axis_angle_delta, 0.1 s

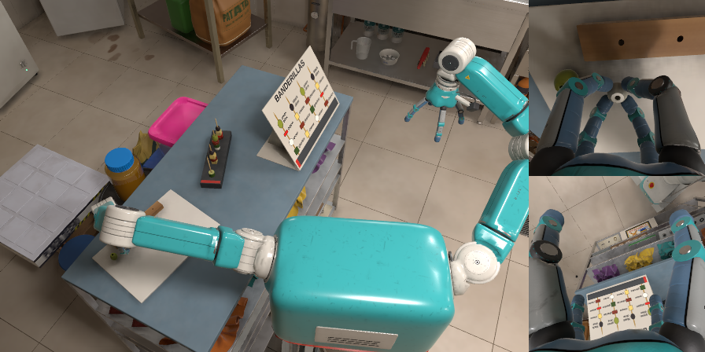R 440 -204 435, 0 0 -100, 0 100 0, 126, tips 0 -73 123, 72 0 123, 0 72 123, -72 0 123. L 175 736 36, 1 0 -100, 99 16 1, 18, tips 0 16 122, 15 0 123, 0 -15 123, -16 0 122. Base. Camera -491 124 1313, 61 11 -78, 12 -99 -5

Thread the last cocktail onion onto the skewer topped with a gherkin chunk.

right position: 0.0 -0.1 0.0
left position: 1.1 -0.9 3.7; rotation: -0.18 -0.96 0.22 0.1; gripper: 0.3; thumb: 0.0 -1.0 -0.5; index: -1.5 0.0 -0.8; middle: 0.0 1.5 -0.8; ring: 1.6 0.0 -0.8
base: 0.0 0.0 0.0
